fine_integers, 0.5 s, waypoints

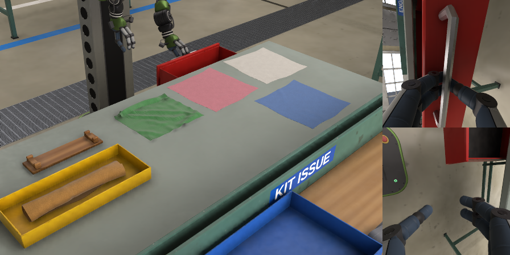R 252 -141 841, 50 1 -87, 87 1 50, 44, tips 0 -31 146, 12 30 147, -12 30 146. L 342 152 733, 91 -1 -41, -41 0 -91, 0, tips 0 4 142, 12 0 143, -12 0 144. Base. Camera 1912 -1352 1724, -60 59 -54, 69 72 2
25160,-14099,84076,19148,19410,5210,4422,0,-3114,14578,1152,3015,14658,-1152,3021,14618,34186,15152,73332,-15080,15217,-9876,0,0,397,14223,1151,-16,14339,-1152,31,14366,0,0,0

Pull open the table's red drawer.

25137,-14090,84083,19150,19410,5211,4427,0,-3172,14600,1152,3049,14664,-1151,2994,14611,32684,15275,73549,-15137,15313,-9753,0,0,-2024,12590,1152,1606,13358,-1152,1747,13292,-4,2,1
